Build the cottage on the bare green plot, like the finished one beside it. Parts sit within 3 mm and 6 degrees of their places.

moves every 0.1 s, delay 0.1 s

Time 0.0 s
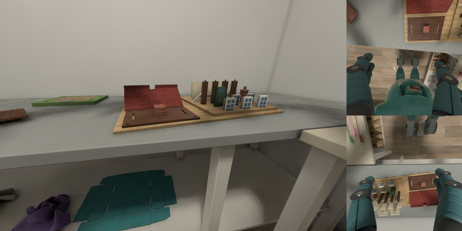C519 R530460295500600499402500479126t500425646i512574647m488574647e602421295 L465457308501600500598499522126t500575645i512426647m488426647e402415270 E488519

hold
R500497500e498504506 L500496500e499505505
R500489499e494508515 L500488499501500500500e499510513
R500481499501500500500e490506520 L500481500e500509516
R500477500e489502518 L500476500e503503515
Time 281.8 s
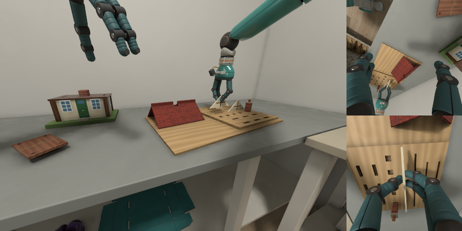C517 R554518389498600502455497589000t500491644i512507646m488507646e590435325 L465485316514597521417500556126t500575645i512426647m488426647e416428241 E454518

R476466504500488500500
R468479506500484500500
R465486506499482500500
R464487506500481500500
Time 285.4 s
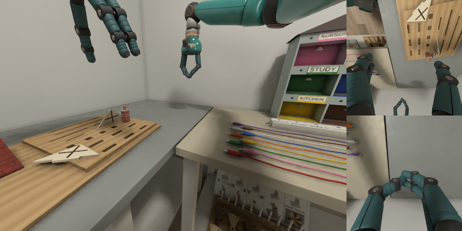C518 R517495394497600500409497541000t500496643i512503645m488503645e570454343 L465486316514597521417500556126t500575645i512426647m488426647e416428241 E454518

hold
hold
Rt500506498i500496498m500495498
Rt500515493i500489495m500488495
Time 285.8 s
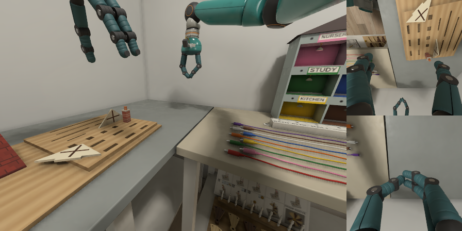C517 R517495394497600500409497541000t500493643i512505646m488505646e570454343 L465486316514597521417500556126t500575645i512426647m488426647e416428241 E454518

Rt500520489i500484492m500484492
Rt500513492i500489494m500489494
Rt500506497i500495498m500495498
Rt500499500i500500501m500500499 E505500
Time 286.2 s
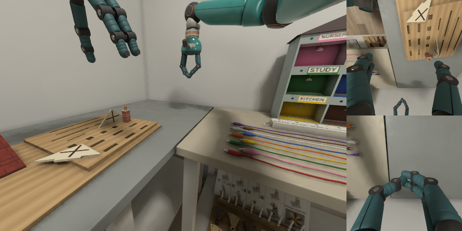C517 R517495394497600500409497541000t500497642i512502645m488502645e571454343 L465486316514597521417500556126t500575645i512426647m488426647e416428241 E454518

Rt500495501i500503501m500503501 E526500
Rt500496501 E558500
E589500
Rt500499501 E608500
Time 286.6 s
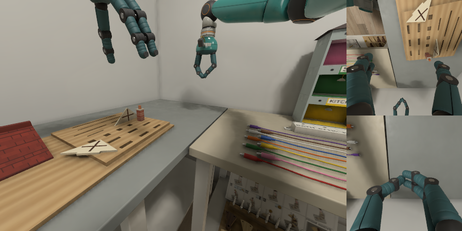C517 R550495388497600501419497558000t500493643i512505646m488505646e592454327 L484486321518597518430500571126t500575645i512426647m488426647e420428257 E466518

E608500
E589500
Rt500501500i500499500 E556500
hold
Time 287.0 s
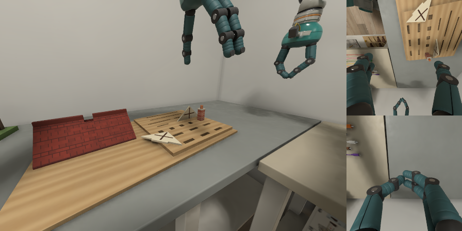C517 R609495355498600502448497586000t500493644i512505646m488505646e624454282 L522485320524597509464500593126t500575645i512426647m488426647e439428286 E489518

Rm500499500
Ri500499500
hold
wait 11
Rt500505499i500496499m500497499 L499502500500504500500t500496500i500504500m500504500
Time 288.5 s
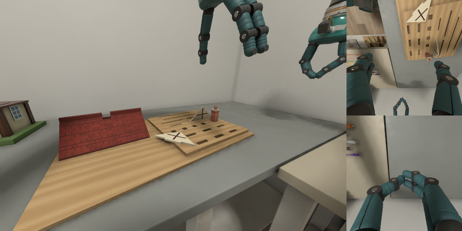C517 R614495351498600502451497587000t500493644i512504646m488504646e626454278 L526485319524597508467500594126t500575645i512426647m488426647e441428289 E491518

Rt500513494i500490495m500490495 L498503501500508500500t500488500i500512500m500512500
Rt500520488i500484491m500484491 L497505502500512501500t500488500i500512500m500512500
Rt500514492i500488494m500488494 L497507502500516501500t500490500i500511500m500511500
Rt500507497i500494497m500494497 L497508502499519501500t500493500i500511500m500511500
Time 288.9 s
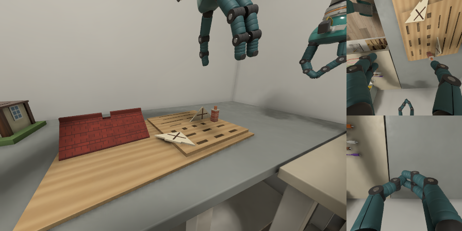C517 R614495351498600502451497587000t500498642i512502645m488502644e626454278 L525487320524597505481500598109t500564646i512438647m488438647e440431290 E491518

Rt500500501i500499500m500499500 L496508502499519502500t500494500i500511500m500511500
Rt500497502i500502501m500502501 L496508502500519502500t500495500i500511500m500511500
Rt500498501 L496508501500519501500t500494500i500511499m500511499
L496508502500519501500t500493499i500511494m500511494
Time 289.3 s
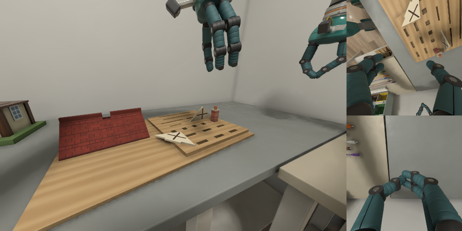C517 R614495351498600502451497587000t500495644i512504646m488504646e626454278 L523491320522597497510500599089t500556646i512451647m488451647e441437292 E491518

L496508502501519501500t500492499
Ri500499500 L496508502501519501500t500491499i500505494m500505494
L496508502500519501500t500491495
Rt500501500m500499500 L496508502500518502500t500494496i500500499m500500499
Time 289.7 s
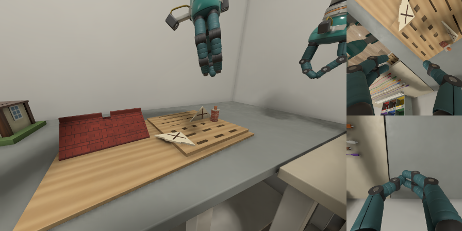C517 R614495351498600502451497587000t500495644i512504646m488504646e626454278 L521494321520598492539500592068t500547645i512461640m488461640e442441293 E491518

L497507501501519502500t500495501i500505499m500505499
L497508501501519501500t500500499i500500499m500500499
Ri500498499 L496508502501519501500t500497499i500501500m500501500
L496508502501519501500t500492497i500504499m500504499
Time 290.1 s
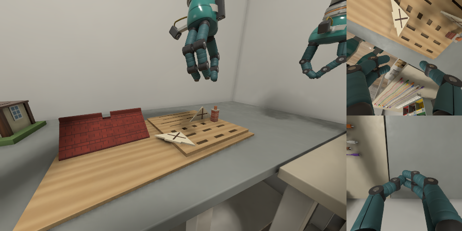C517 R614495351498600502451497587000t500495644i512504646m488504646e626454278 L519498321515598488563500577061t500541643i512463639m488463639e444444294 E491518

L496508502501519501500t500499497i500499500m500499500
L497508502501518501500t500501497i500498500m500498500
L496508501501518501500
L496508501501519501500
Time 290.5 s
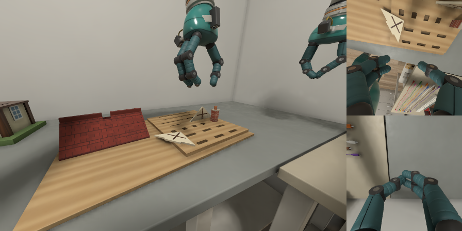C517 R614495351498600502451497587000t500495644i512504646m488504646e626454278 L517501322509599486583500556059t500539639i512463639m488463639e446447295 E491518

L496507502501519500500
L497507502501519500500
L497508501501519501500
L496508501501519501500
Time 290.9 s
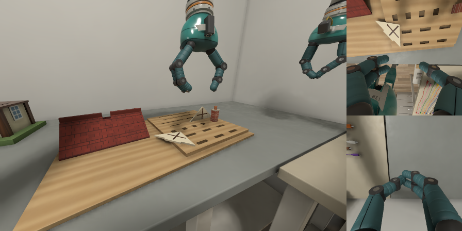C517 R614495351498600502451497587000t500495644i512504646m488504646e626454278 L516505323505599485595500530061t500540638i512462639m488462639e448449295 E491518

L496508501502519500500
L496508501502519500500
L496508501501519500500
L497508502501518500500
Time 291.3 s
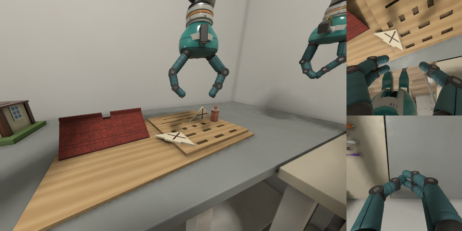C517 R614495351498600502451497587000t500495644i512504646m488504646e626454278 L514508323500599487600500501061t500540638i512462639m488462639e448451295 E491518

L497508501501518500500
L496508501501519500500
L496508501501519500500
L496508501501519500500
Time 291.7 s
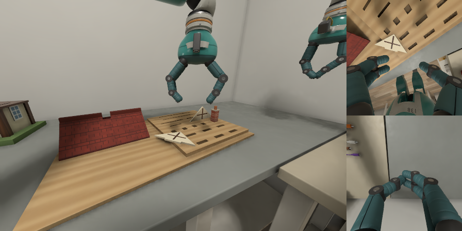C517 R614495351498600502451497587000t500495644i512504646m488504646e626454278 L512512324496599489596500472061t500540638i512462639m488462639e447453296 E491518

L496508501502519499500
L496508501501519499500
L496508502501518500500
L496508501501518500500
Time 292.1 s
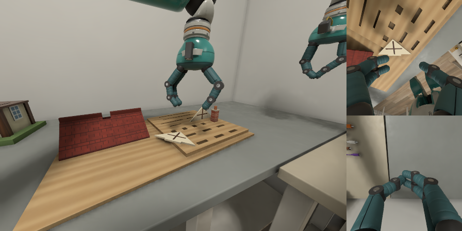C517 R614495351498600502451497587000t500495644i512504646m488504646e626454278 L510516324495600492584500446061t500540638i512462639m488462639e446455296 E491518

L496507501501519499500
L496507501501519499500
L496508501501519499500
L495508502501519499500
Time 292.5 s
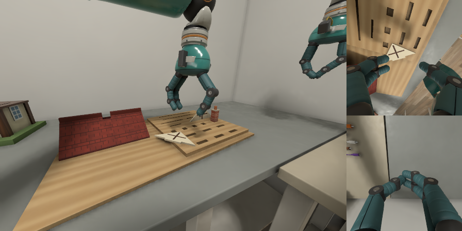C517 R614495351498600502451497587000t500495644i512504646m488504646e626454278 L509519325494600495565501424061t500540638i512462639m488462639e444457296 E491518

L496508501500519499500
L496508501500518499500
L496508501500518499500
L496508501501519499500
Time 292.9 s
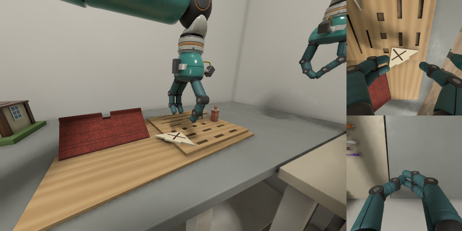C517 R614495351498600502451497587000t500495644i512504646m488504646e626454278 L507523325494600498541500409061t500540638i512462639m488462639e441459296 E491518

L496508502501519499500
L495508501500519499500
L496508501500519498500
L496508502500519498500
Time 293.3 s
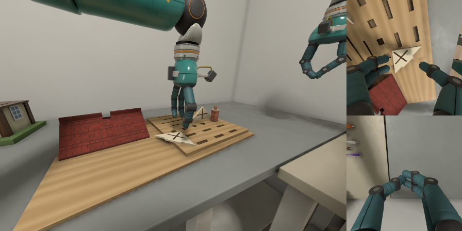C517 R614495351498600502451497587000t500495644i512504646m488504646e626454278 L505526326496600500512500401061t500540638i512462639m488462639e438462296 E491518

L496507501500519499500e495502500
L496508501500518499500e495501500
L496508501500518499500
L495508501499519499500
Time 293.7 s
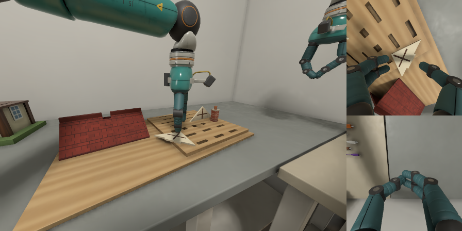C517 R614495351498600502451497587000t500495644i512504646m488504646e626454278 L503529327498600501484501401061t500540638i512462639m488462639e435463296 E491518

L496507502499518499500
L497505501500514499500
L498504501500509499500
L499502500500504500500
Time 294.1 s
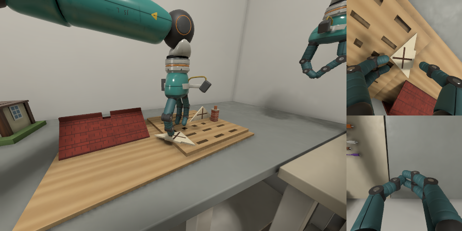C517 R614495351498600502451497587000t500495644i512504646m488504646e626454278 L501532327500600501460501408061t500540638i512462639m488462639e433464296 E491518

hold
hold
L500500500500500500500
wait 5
L501504501
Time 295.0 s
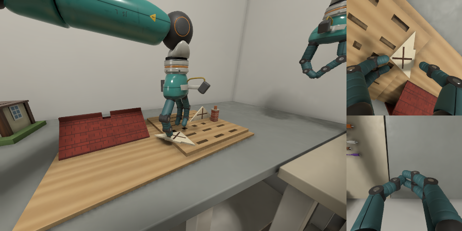C517 R614495351498600502451497587000t500495644i512504646m488504646e626454278 L501532327500600501459501409061t500540638i512462639m488462639e433465296 E491518

L502509502499500500500
L502510501
L500509500
L500509500
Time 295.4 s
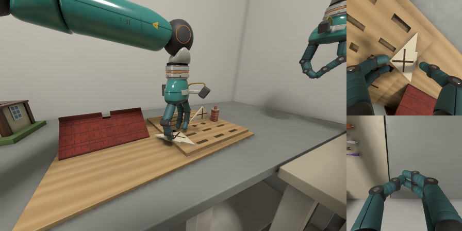C517 R614495351498600502451497587000t500495644i512504646m488504646e626454278 L502536328500600500459500409061t500540638i512462639m488462639e434467296 E491518

L500508500
L500505500
Lt500498497i500504494m500504494
L500504499t500495493i500505493m500505493
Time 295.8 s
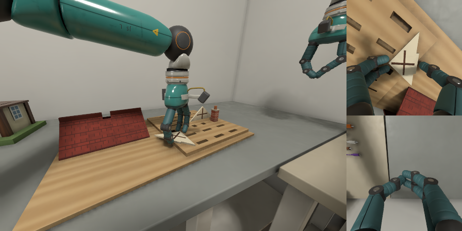C517 R614495351498600502451497587000t500495644i512504646m488504646e626454278 L502538328500600500459500409059t500539638i512463638m488463638e435468296 E491518

L500506500i500505493m500505493
Li500504496m500504496
Lt500499498i500504498m500505498
Lt500498498i500504499
